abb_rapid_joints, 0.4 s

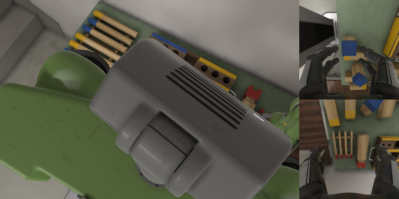R joints 15 -39 67 86 118 150 14, 368 -274 221, 0 0 -100, 0 100 0, 126, tips 18 -74 147, 18 74 147, -18 74 147, -18 -74 147. L joints -69 -36 37 108 126 139 14, 167 -24 153, 0 1 -100, 100 -1 0, 53, tips 19 34 147, 18 -34 147, -18 -35 147, -18 34 147. Torso joints 841. Base. Camera -6 -10 1199, 26 17 -95, 49 -87 -2
T_ROB_R: MoveAbsJ [14.8,-39.3,66.9,85.8,118.4,149.8,13.6], vmax, fine, tool0;
T_ROB_R: g_MoveTo 126.1;
T_ROB_R: Set_thumb [18.4,-73.8,146.7];
T_ROB_R: Set_index [18.4,73.6,146.7];
T_ROB_R: Set_middle [-18.4,73.6,146.7];
T_ROB_R: Set_ring [-18.4,-73.6,146.7];
T_ROB_L: MoveAbsJ [-68.7,-36.4,36.8,107.7,126.5,139.2,14.5], vmax, fine, tool0;
T_ROB_L: g_MoveTo 52.6;
T_ROB_L: Set_thumb [18.6,34.3,146.7];
T_ROB_L: Set_index [18.4,-34.3,146.6];
T_ROB_L: Set_middle [-18.4,-34.7,146.8];
T_ROB_L: Set_ring [-18.4,34.2,146.7];
Set_torso [841.4];
Set_base [0.0,0.0,0.0];

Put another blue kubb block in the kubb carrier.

T_ROB_L: MoveAbsJ [-68.4,-35.4,33.8,108.1,129.4,135.5,17.3], vmax, fine, tool0;
T_ROB_L: g_MoveTo 58.6;
T_ROB_L: Set_thumb [18.6,37.8,146.7];
T_ROB_L: Set_index [18.4,-37.8,146.6];
T_ROB_L: Set_middle [-18.4,-37.7,146.8];
T_ROB_L: Set_ring [-18.4,37.7,146.7];
Set_base [0.0,0.1,0.0];
